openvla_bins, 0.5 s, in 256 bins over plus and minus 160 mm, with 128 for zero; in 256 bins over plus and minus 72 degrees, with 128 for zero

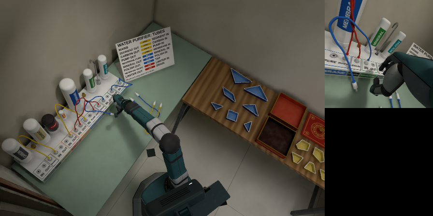R -300 -21 1611, -33 35 88, -41 -89 20, 16, tips 17 25 107, 17 68 108, 6 44 74. Base. Camera 1580, 11 -45 -89

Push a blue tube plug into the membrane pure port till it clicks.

123 132 125 138 142 81 42 128 128 128 128 128 128 128 128 128 128 128 128
